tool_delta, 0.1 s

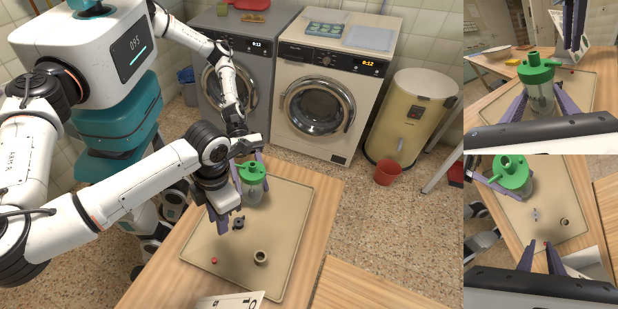R -53 572 333, 0 100 0, 53 0 -85, 28. L 36 641 478, 21 34 -92, -98 0 -22, 66. Base. Camera 703, -3 72 70, 100 4 0

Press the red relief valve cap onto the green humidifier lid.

R477512540500500464500 L500500500500500500491 B500500500
